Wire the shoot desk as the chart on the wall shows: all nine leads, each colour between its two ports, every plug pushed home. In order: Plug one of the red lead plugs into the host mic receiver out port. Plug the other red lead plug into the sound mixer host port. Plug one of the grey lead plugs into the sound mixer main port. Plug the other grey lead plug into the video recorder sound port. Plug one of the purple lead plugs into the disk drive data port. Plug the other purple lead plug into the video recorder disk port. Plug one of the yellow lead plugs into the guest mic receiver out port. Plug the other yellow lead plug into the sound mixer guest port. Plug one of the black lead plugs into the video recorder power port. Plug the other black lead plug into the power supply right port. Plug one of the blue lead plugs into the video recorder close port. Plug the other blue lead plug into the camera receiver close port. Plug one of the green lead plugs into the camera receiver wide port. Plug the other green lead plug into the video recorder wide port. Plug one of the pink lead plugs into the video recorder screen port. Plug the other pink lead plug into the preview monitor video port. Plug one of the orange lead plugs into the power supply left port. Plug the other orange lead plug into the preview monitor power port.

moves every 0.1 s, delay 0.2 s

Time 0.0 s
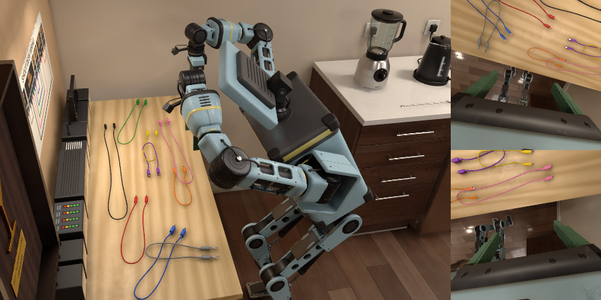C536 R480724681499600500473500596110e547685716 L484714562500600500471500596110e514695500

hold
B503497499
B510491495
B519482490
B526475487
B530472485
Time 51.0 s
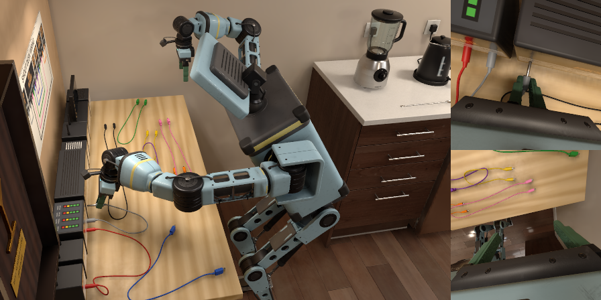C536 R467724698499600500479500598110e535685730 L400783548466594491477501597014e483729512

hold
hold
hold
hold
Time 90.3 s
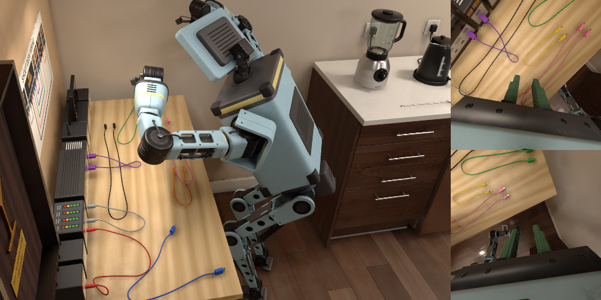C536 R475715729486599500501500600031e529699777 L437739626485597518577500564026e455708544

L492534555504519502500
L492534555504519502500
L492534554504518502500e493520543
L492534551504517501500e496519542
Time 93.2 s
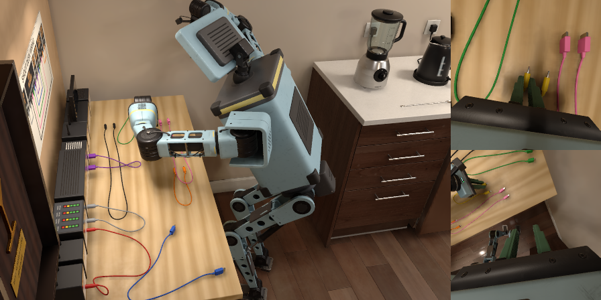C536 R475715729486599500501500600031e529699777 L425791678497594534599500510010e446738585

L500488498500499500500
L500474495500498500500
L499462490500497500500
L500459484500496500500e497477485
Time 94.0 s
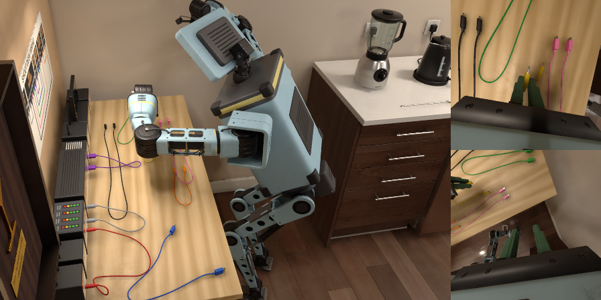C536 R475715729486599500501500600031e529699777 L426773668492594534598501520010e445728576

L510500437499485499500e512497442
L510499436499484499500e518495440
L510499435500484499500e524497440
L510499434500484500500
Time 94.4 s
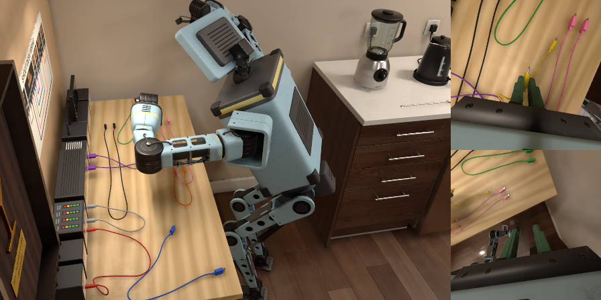C536 R475715729486599500501500600031e529699777 L432771640485594531590500543010e451726547

L511500434499484499500
L510499435499484499500
L510500435499484499500
L510500434499484500500
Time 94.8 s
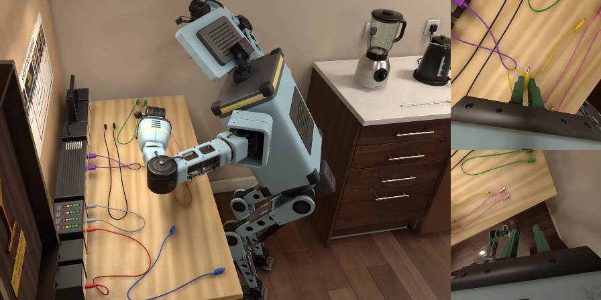C536 R475715729486599500501500600031e529699777 L436770615479594527579500561010e462726528

L510499435500484500500
L510499435500484500500
L511498435499484499500
L510499435499485499500
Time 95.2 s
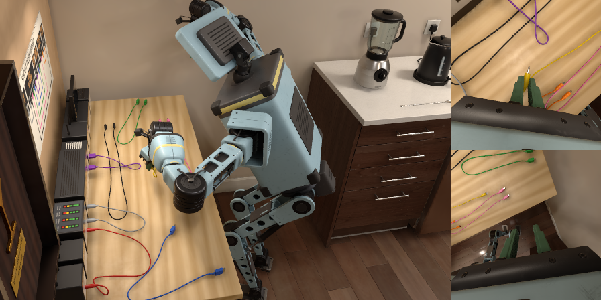C536 R475715729486599500501500600031e529699777 L442770587473594522562500578010e485726508

L509499435499484500500e566499480
L506499434500483500500e562502488
L496499435500483500500e548502494
L485499437499483500500e528501498
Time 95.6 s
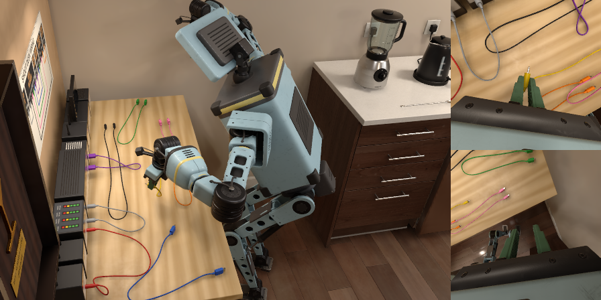C536 R475715729486599500501500600031e529699777 L448770559469594514542500591010e514724497

L473500441499484500500
L464500444499484500500
L459501446499484500500
L458500447499484500500
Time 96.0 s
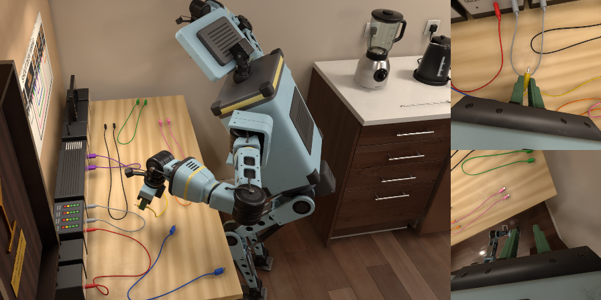C536 R475715729486599500501500600031e529699777 L439769529467594506515500599010e528724495

L459500449499484500500
L461501452499485501500
L467505458499487501500
L474510466500490501500
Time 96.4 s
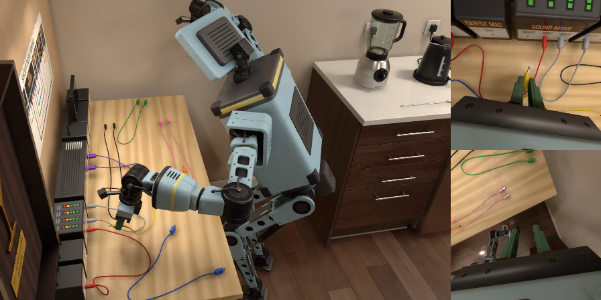C536 R475715729486599500501500600031e529699777 L423769506467594498492500600010e517724496

L482515475500493500500
L490519482499495500500
L494520487
L497519491500498501500
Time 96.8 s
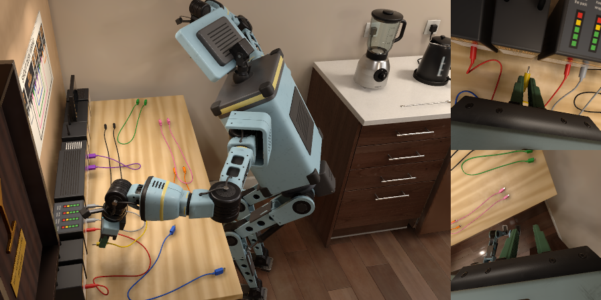C536 R475715729486599500501500600031e529699777 L416775493467594494480500598010e511724497

L499511496500499500500
L500504499
hold
hold
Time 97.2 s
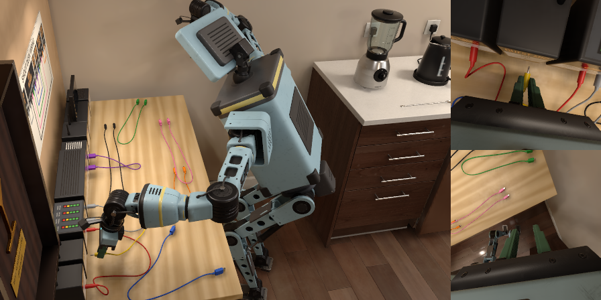C536 R475715729486599500501500600031e529699777 L415780491467594493479500598010e510725497

hold
L499501498
L498502496500499500500
L498503495
L498503496500499501500
L498503496
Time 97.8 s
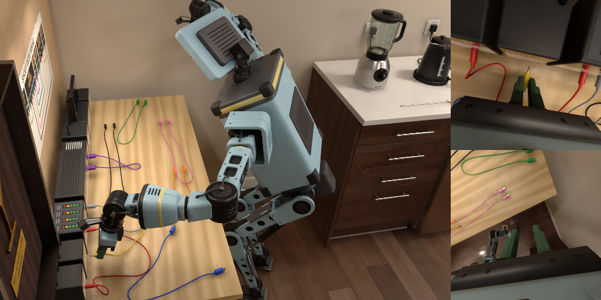C536 R475715729486599500501500600031e529699777 L415781490468594493478500598010e509725498

L498503496
L496502497
L495501498
L494501499
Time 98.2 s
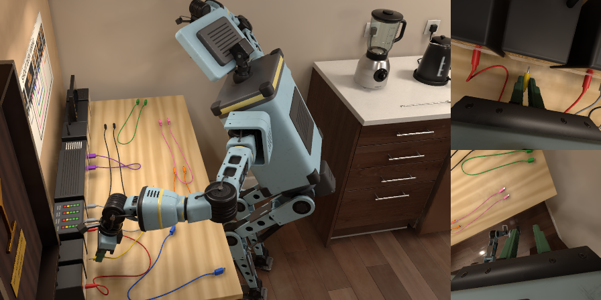C536 R475715729486599500501500600031e529699777 L414782488467594492478500597010e509725498

L494501499
L494500499
L495500499
L494500499
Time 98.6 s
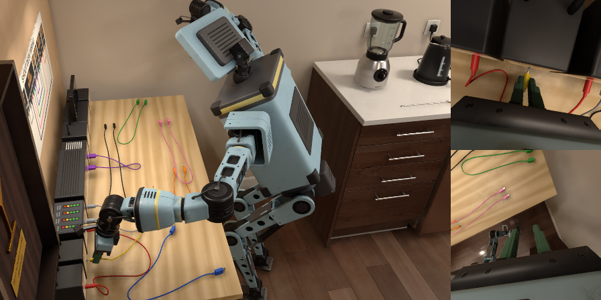C536 R475715729486599500501500600031e529699777 L412783487467594492478500597010e506726499

L493500499
L493500499
L492500499
L490500498499499501500
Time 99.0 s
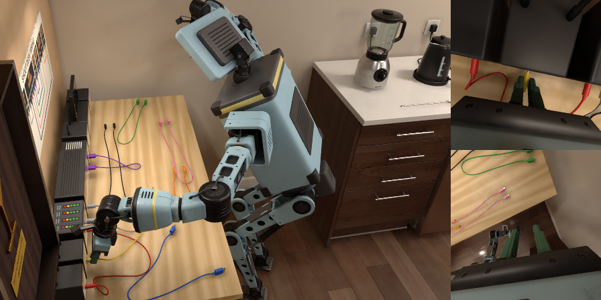C536 R475715729486599500501500600031e529699777 L410783487468594492478500597010e504726499

L489500498
L490500498
L489500498
hold
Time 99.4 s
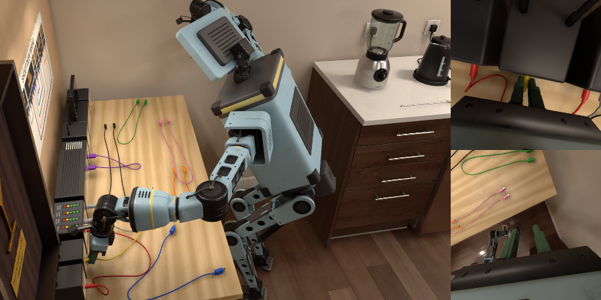C536 R475715729486599500501500600031e529699777 L409783487469595492477501597010e502726500

hold
L495500499
L500500500
L501499501
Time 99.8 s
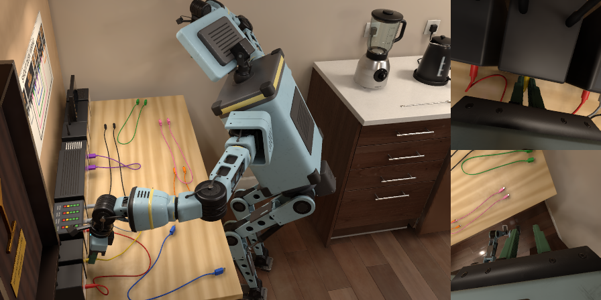C536 R475715729486599500501500600031e529699777 L409783487470595492477501597010e501727500

hold
L500499501
hold
L500499501501501500514
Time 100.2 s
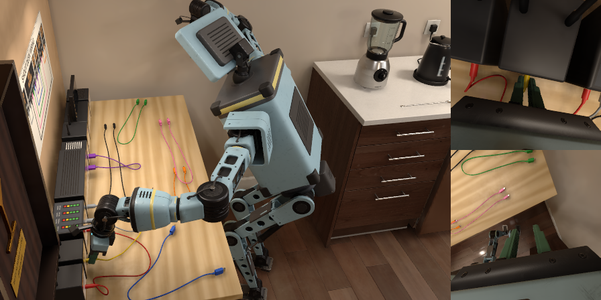C536 R475715729486599500501500600031e529699777 L409783487467594491477501597010e503726499

L500499501501500500513
L500500500500500500500
hold
hold
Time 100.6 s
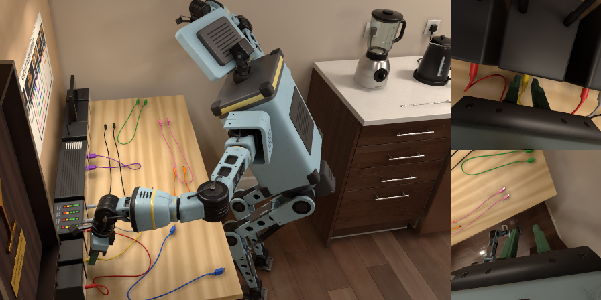C536 R475715729486599500501500600031e529699777 L409782487467594492477500597023e503726499

hold
L501498500
L502488504500502500500
L504476509500505500500
L508471519500511500500
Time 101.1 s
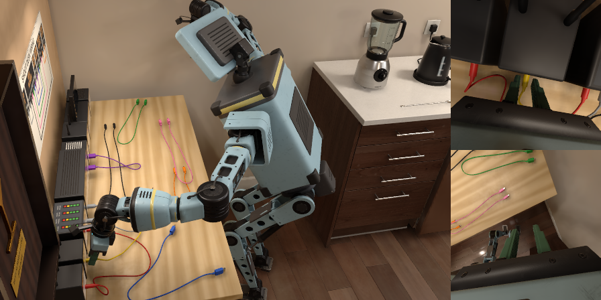C536 R475715729486599500501500600031e529699777 L409782487467594492477500597023e503726499

L511473529500517500503
L515483539500523500500
Re500500500 L518493546500528500500e514502496
L521499553500532500500
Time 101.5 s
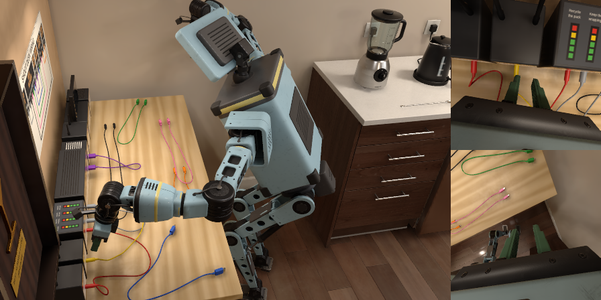C536 R475715729486599500501500600031e529699777 L412772495466594497493500600026e507725498

L524500558501535500500
L526501559501536499500
L526501559500536499500
L526501560500536500500
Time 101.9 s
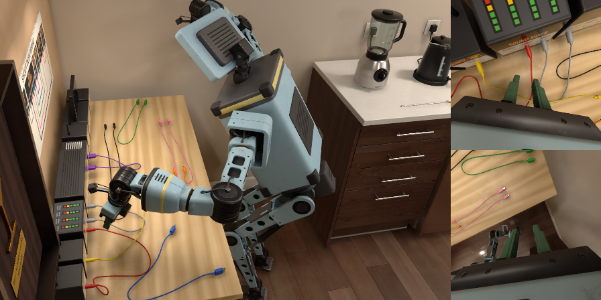C536 R475715729486599500501500600031e529699777 L420770517468594512538501592026e513725497

L526500560501536500500
L526500559501537499500
L526501557501536499500
L524503553501533499500
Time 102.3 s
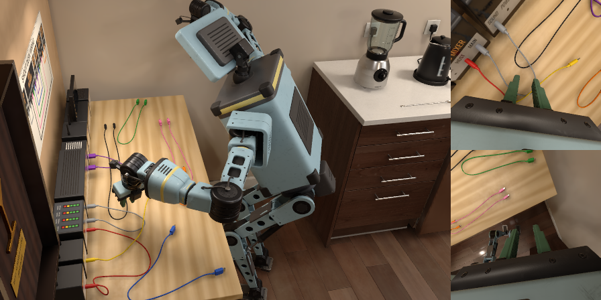C536 R475715729486599500501500600031e529699777 L430770543479594527580501560026e511725497

L522505548501529500500
L518512538500522500500
L514520529500516500500
L510523520501511500500
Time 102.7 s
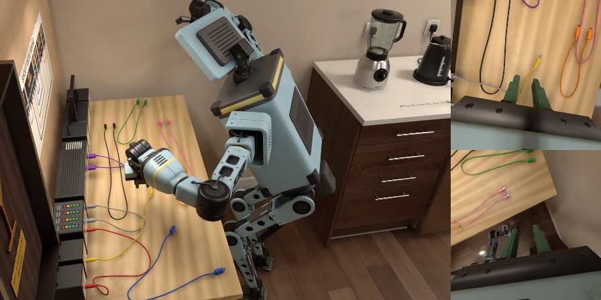C536 R475715729486599500501500600031e529699777 L440771569496594534599501510026e500726500

L506521513501506499500e492501503
L503512506
L501504502500501500500
hold
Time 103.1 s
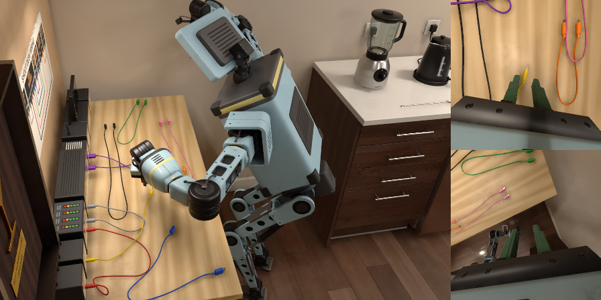C536 R475715729486599500501500600031e529699777 L444780576501594534600500497026e496727502

hold
L499509501500502500500
L499518503500503500500
L499520503500502500500
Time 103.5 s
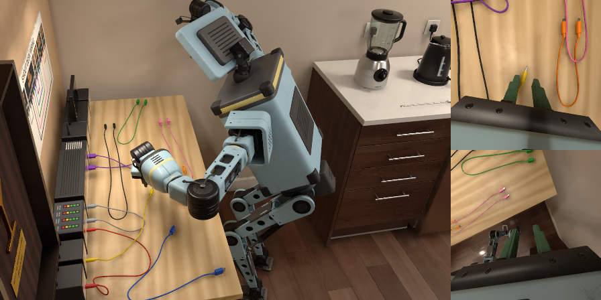C536 R475715729486599500501500600031e529698777 L444781577502594534600500496026e495727502

L499516501
L500514500
L501512500500501500500
L500507500
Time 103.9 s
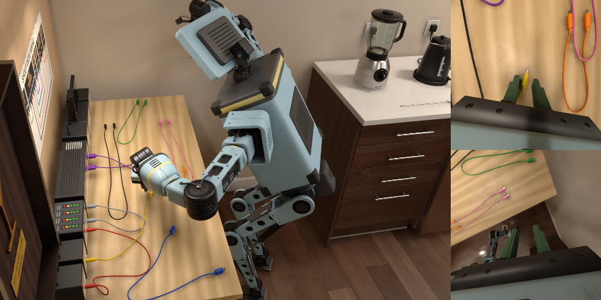C536 R475715729486599500501500600031e529698777 L443788578503594534600500493026e494728503

hold
L500501500
L500501500500500500474
hold
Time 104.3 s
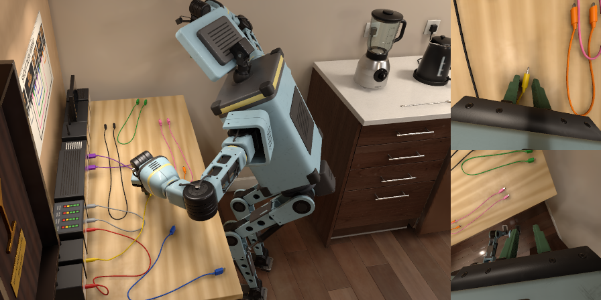C536 R475715729486599500501500600031e529698777 L444791578503594534600500492026e494729503

hold
hold
hold
hold
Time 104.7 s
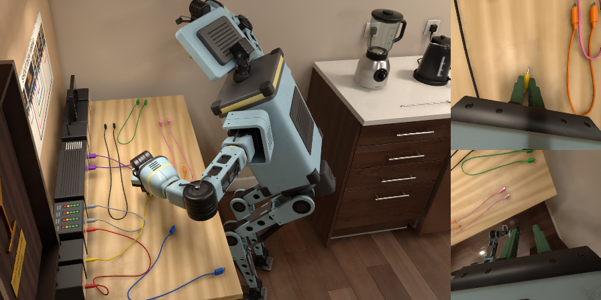C536 R475715729486599500501500600031e529698777 L443791578503594534600500492011e494729503

L499489498500497500500
L497476496500494500500
L495463493500492500500
L493459488500489500500
L488466481499483500500
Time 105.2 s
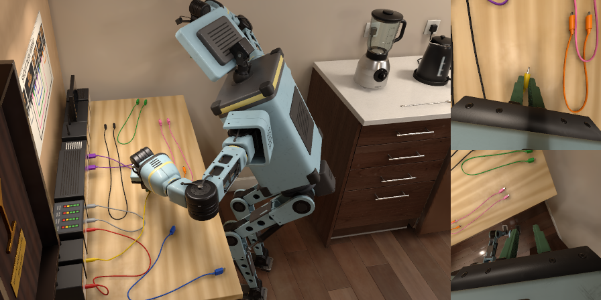C536 R475715729486599500501500600031e529698777 L443785576501594534600500498011e495728502

L484477475499477500500
L480488468500472500500
L478495463500469500500
L476498460500467500500e515501495
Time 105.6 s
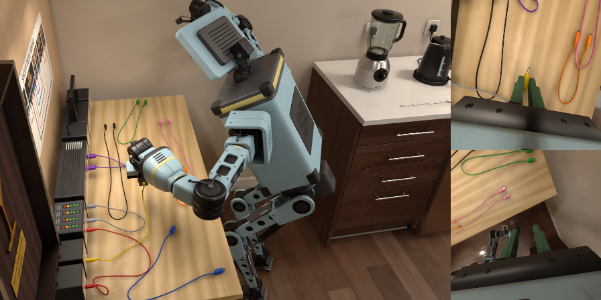C536 R475715729486599500501500600031e529698777 L438771567491594532597500526011e500725500

L476499458499466499500e511502496
L476498458499465499500e508501498
L476497457499465500500e505499497
L477499457499465500500e502500498
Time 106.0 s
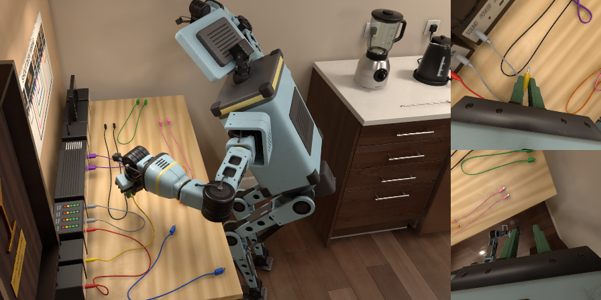C536 R475715729486599500501500600031e529699777 L428771549478594524572499569011e507725498

L477499457499465500500
L478499458499466500500
L479499460500468500500
L482503465500472500500
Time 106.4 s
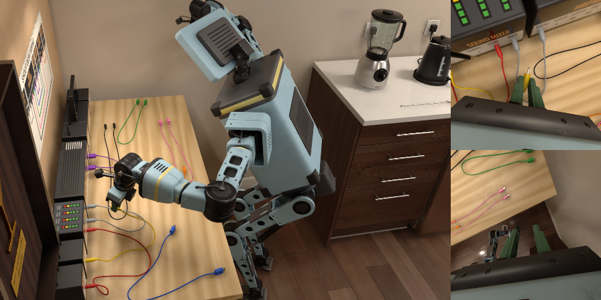C536 R475715729486599500501500600031e529699776 L419770530469595509528500596011e508725498

L485509470500477499500
L488515477499483500500
L491519483499489500500
L494520489500493500500
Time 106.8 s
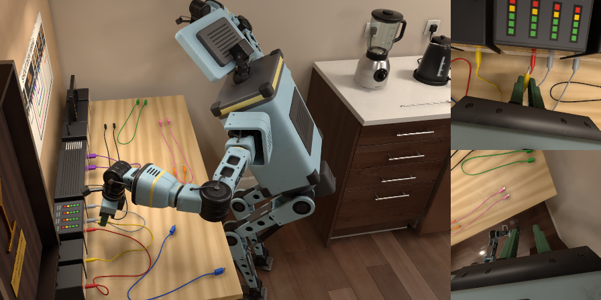C536 R475715729486599500501500600031e529699776 L412773514469595496486500599011e504726499

L496518492500495500500
L498511495
hold
hold
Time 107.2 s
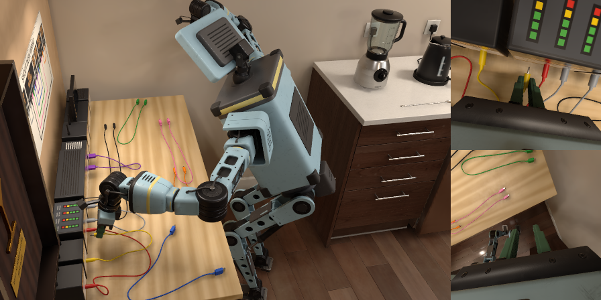C536 R475715729486599500501500600031e529699776 L410780510469595493478500598011e502727500

hold
L500500500
L498502498
L497503497500499500500
L497504497
